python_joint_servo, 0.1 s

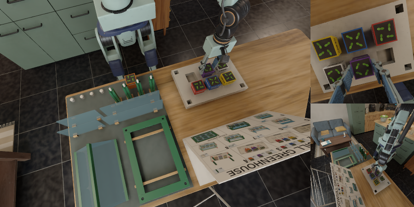R joints -48 43 -11 102 13 37 29, 418 319 73, 0 0 -100, 0 -100 0, 50. Torso joints 415. Base. Camera 749 -22 673, -37 7 -93, 30 95 -4
arm.servo_j([-0.839, 0.743, -0.199, 1.775, 0.225, 0.644, 0.515])
arm.gripper.move(0.050)
torso.move(0.415)
base.move(0.000, 0.000, 0.000)

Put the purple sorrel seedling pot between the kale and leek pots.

arm.servo_j([-0.837, 0.754, -0.196, 1.774, 0.227, 0.633, 0.513])
arm.gripper.move(0.040)
